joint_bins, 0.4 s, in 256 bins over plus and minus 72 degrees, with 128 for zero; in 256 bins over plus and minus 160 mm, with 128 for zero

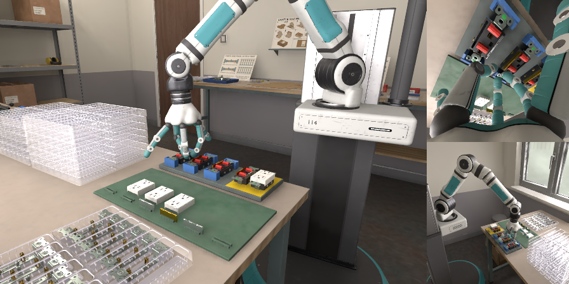R joints 51 29 108 5 47 -120, 385 -374 813, 1 9 -100, 41 91 9, 18, tips 0 -14 147, 112 -37 129, 11 15 147, -11 15 147, -112 -37 129. Torso joints 573. Base. Camera 1071 61 1103, -85 -43 -30, -45 89 0

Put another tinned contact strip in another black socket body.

107 131 123 127 127 193 28 128 128 128 128 128 128 128 128 128 128 128 128 128 128 128 128 128 128 128
